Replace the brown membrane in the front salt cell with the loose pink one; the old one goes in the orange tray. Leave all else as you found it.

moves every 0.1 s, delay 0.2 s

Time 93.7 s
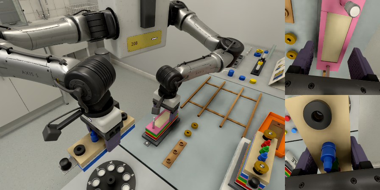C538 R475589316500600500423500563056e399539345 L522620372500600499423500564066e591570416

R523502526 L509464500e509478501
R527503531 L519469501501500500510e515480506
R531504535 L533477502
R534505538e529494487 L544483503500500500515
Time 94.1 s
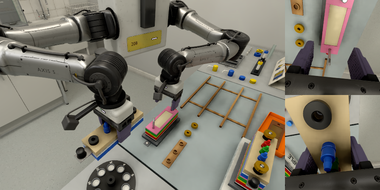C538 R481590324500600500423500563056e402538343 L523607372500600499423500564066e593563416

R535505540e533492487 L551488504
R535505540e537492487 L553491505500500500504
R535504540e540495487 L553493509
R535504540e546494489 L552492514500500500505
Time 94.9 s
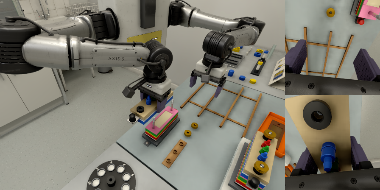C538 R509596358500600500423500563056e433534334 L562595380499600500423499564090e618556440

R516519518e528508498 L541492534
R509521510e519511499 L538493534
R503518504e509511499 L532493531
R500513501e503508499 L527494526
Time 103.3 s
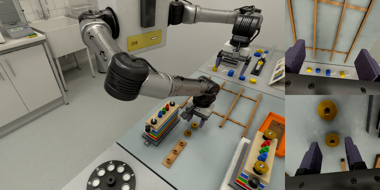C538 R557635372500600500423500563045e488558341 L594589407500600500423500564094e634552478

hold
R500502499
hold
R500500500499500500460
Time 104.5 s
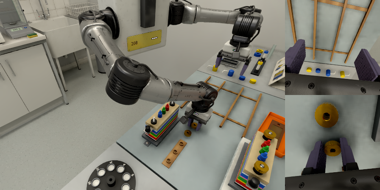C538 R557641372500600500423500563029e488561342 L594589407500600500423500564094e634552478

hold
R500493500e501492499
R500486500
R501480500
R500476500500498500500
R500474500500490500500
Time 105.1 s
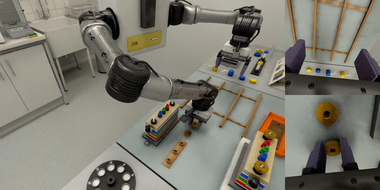C538 R557638372500600500423500563029e488559342 L594589408500600500423500564094e634552478

R499474501500480501500
R498473502500468501500
R497472502500458500500e495479498 Le500499500
R494471502500453500500e493479497
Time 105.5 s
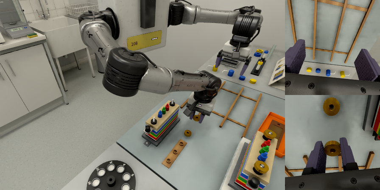C538 R556628372500600500414500551029e487553341 L594589407500600500423500564094e634552478

R491470503500451501500e491479497 Le500500500
R487470506500450500500e487479496
R483473509501450501500
R477475511501450501500
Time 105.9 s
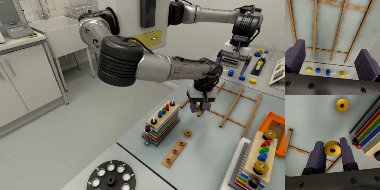C538 R554615373500600499401500489029e484544339 L594589407500600500423500564094e634551478

R473481513500450500500
R470487514500450500500e480490495
R470491515500450501500e481491495
R474495513501450501500e484495496
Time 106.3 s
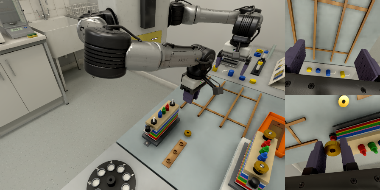C538 R545605378500600500434500425029e477538337 L594589407500600500423500564094e634552478

R479500510501450501500e488500497
R485507507500454500500e493504498
R491512505500459500500e497508498
R496513502500471500500e500508499
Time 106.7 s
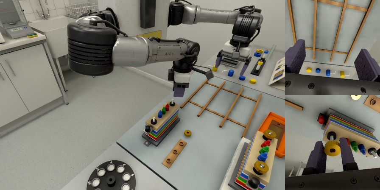C538 R533603383500600500510500400028e469537335 L594589407500600500423500564094e634552478

R499512500500483500500
R500507499500492500500
hold
hold
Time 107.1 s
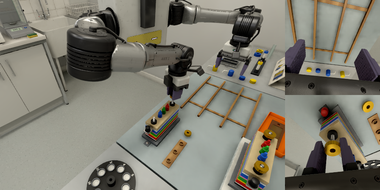C538 R531608384500600500545500411028e470539335 L594589407500600500423500564094e634552478

hold
R500501500
R500503501
R500504501
R500505500
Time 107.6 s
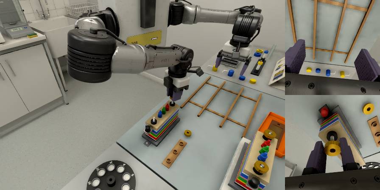C538 R531609384500600500546500411028e470540335 L594589407500600500423500564094e634552478

R500505500
R500505500
R500504500
R500505500
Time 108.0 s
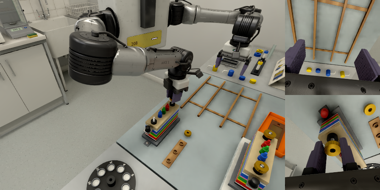C538 R531611384500600500546500411028e470541335 L594589407500600500423500564094e634552478

R500505500
R500505500
R500503500
hold
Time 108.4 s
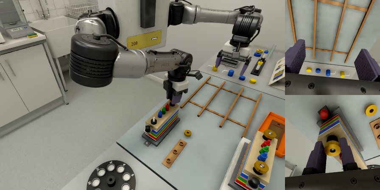C538 R531613384500600500546500411028e470542335 L594589407500600500423500564094e634552478

R500501500
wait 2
R500501500500525500500
R500501500500550500500
R500501500500561500500e500503500
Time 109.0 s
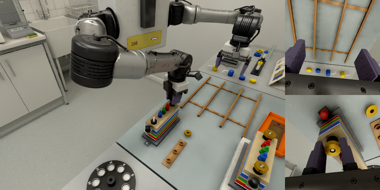C538 R531613384500600500534500406028e470543335 L594589407500600500423500564094e634552478

R500501500500562500500
R500501501500562500500
R500501501500561500500
R500501501500562500500
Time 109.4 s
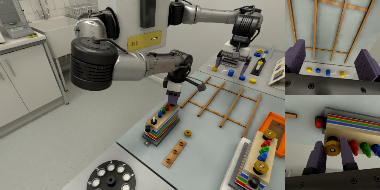C538 R531613384500600500449500414028e470545334 L594589407500600500423500564094e634552478

R500501501500562500500e501505501
R501501501499562500500
R501501502499562500500
R501501502500562500500
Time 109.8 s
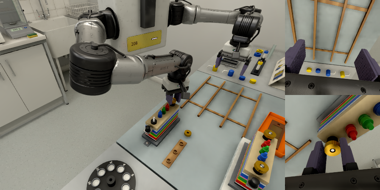C538 R531613383500600500403500476028e469547334 L594589407500600500423500564094e634552478

R501501502500561500500e500507500
R502501502500562499500
R502501501500562499500e499507500
R502501501500562499500
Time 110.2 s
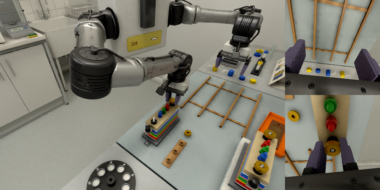C538 R530613383499600499421500561028e468550334 L594589407500600500423500564094e634552478

R502501501500562499500e499506500
R502501501500562499500
R502501501500562499500
R502501500500562499500
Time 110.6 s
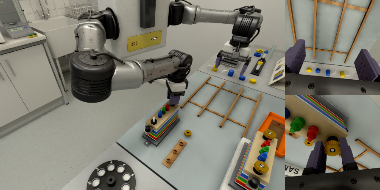C538 R530613384499600500499500600028e468553334 L594589407500600500423500564094e634552478

R502501500500562499500e498507500
R502501500499562499500
R502501500499562500500
R502501500500562500500
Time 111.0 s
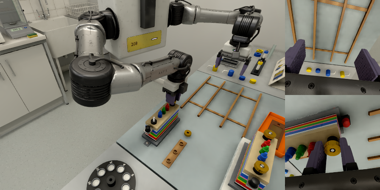C538 R531614384500600500578500563028e467556334 L593589407500600500423500564094e634552478

R501501500500560499510e498509501
R501501500499552499507
R501501500499537500500
R501501500500499500500
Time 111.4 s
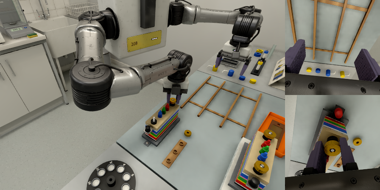C538 R531614384500600500598500481028e466560334 L594589407500600500423500564094e634552478

R500500500501461500500e500493499
R500500499501442500500
R500500499500439500500
R500500500500439500500e501491499
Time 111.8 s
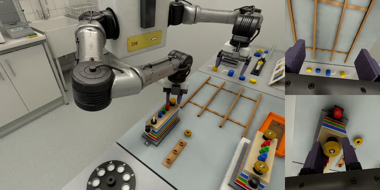C538 R531614384500600500600500509035e467559334 L594589407500600500423500564094e634552478

R500500501500438500500
R500500500500438500500
R500500500500438500500e502491500
R500500500500438500500
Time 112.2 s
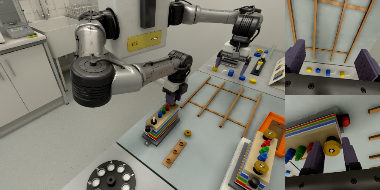C538 R531614384500600500555500583035e467556334 L594589407500600500423500564094e634552478

R500499500500438501500
R500500500500438501500
R500500500500439500500e502490500
R500500500501438500500
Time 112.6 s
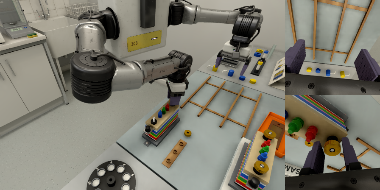C538 R531614384500600500480500598035e468553334 L594589407500600500423500564094e634552478

R500499500500438500500
R500500500500438500500
R500500500500438500500
R500500500500439501500e502492500
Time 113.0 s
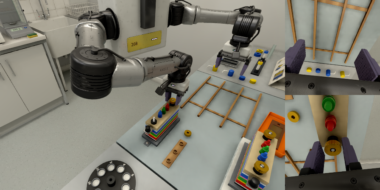C538 R531614384500600500406500535035e469550334 L594589407500600500423500564094e634552478

R500500500500438500500
R500500500500438500500
R500500500500438500500e502494501
R500500500500439500500
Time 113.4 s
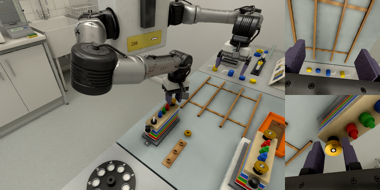C538 R531614384500600500409500458035e469547334 L594589407500600500423500564094e634552478

R500500500500438500500
R500500500500438501500e502491500
R500500500500439501465
R500500500500447500500
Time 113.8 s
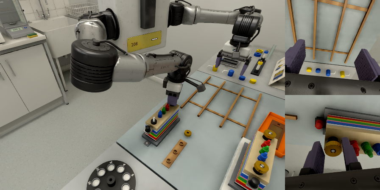C538 R531614384500600500476500403035e470545334 L594589407500600500423500564094e634552478

R500500500501462500500
R500500500500501500500
R500500500500539500500
R500500500500558500500e498503499
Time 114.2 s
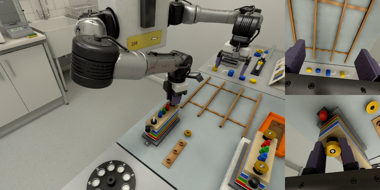C538 R531614384500600500539500408029e471543335 L594589407500600500423500564094e634552478

R500500500500562500500
R500500501500562500500
R500500501499562500500
R500500501499562500500e500504500
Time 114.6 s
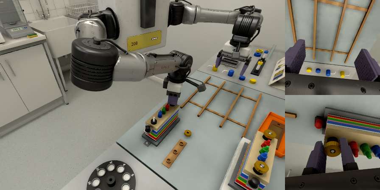C538 R531614384500600500449500414028e470546334 L594589407500600500423500564094e634552478

R500500501500562500500
R501500501500562500500
R501500502499562500500
R501500502499562500500e501504500
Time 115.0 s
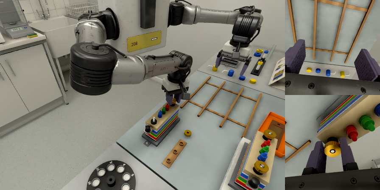C538 R531614383500600500401500486028e469548334 L594589407500600500423500564094e634552478

R501500502500561499500
R502500502500561499500
R502500501500562499500
R502500501500562499500e499506500
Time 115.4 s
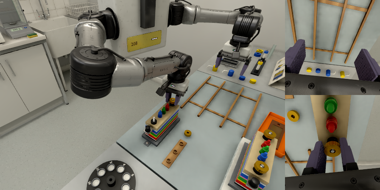C538 R530614383499600500427500569028e468551334 L593589407500600500423500564094e634552478

R502500501500562499500
R502500501500562499500
R502500501499562499500
R502500500499562499500e499505500
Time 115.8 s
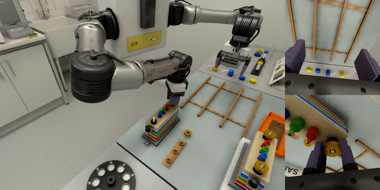C538 R530614384499600500509500600028e468554334 L593589407500600500423500564094e634552478

R502500500499562499500
R502500500499562499500
R502500500500562500500
R502500500500562500500e499506500
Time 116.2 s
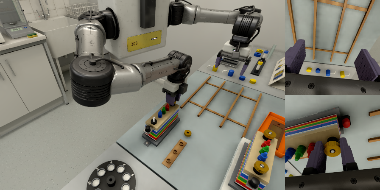C538 R531614384500600500577500564028e467556334 L594589407500600500423500564094e634552478

R501500500499560500510
R501500500499553500507
R501500500500542500500
R501500500500525500500
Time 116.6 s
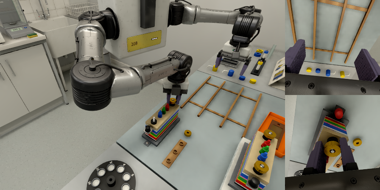C538 R531614384500600500598500482028e467559334 L594589407500600500423500564094e634552478

hold
hold
hold
hold
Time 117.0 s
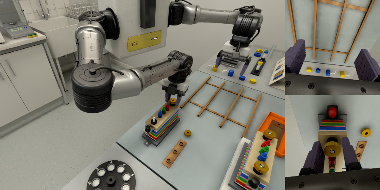C538 R531614384500600500588500453035e466562334 L594589407500600500423500564094e634552478

hold
R500500500500475500500
R500500500500450500500e501492499
R500499500500439500500
R499499500500438500500
R499500500500438500500e501489499
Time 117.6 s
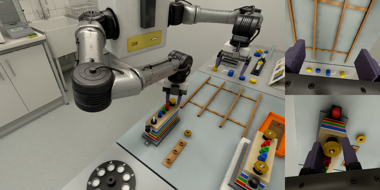C538 R531614384500600500599500486035e467560334 L594589407500600500423500564094e634552478

R500500500500438500500
R500499499500438500500
R500500500501438501500
R500500500500438501500e501491499
